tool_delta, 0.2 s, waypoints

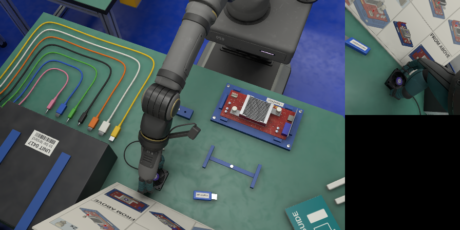R -102 789 213, 0 100 0, -43 0 -90, 45, tips 13 10 105, 20 67 105, 5 67 105. Base. Camera 801, -7 90 43, 100 8 0

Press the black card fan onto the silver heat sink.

R500500496499501500486t501519498i499490499m500489498
